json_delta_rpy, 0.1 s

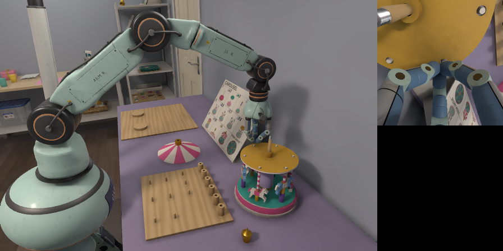R 610 -65 197, 1 0 -100, -64 77 -1, 0, tips 0 -8 147, 6 3 147, -7 3 148. Base. Camera 198 -738 616, 22 88 -42, 96 -27 -5

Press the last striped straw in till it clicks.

{"arm": {"position": {"x": -0.3, "y": 0.3, "z": 0.1}}}
